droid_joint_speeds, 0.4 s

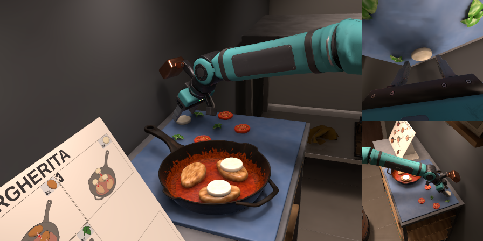R joints 4 25 82 0 35 0, 1029 -68 45, 61 -4 -79, 7 100 0, 63. Camera 294 636 518, 66 -61 -44, -71 -70 -8

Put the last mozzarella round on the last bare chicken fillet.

[0.00, 0.04, 0.01, 0.00, -0.05, 0.00, 0.43]
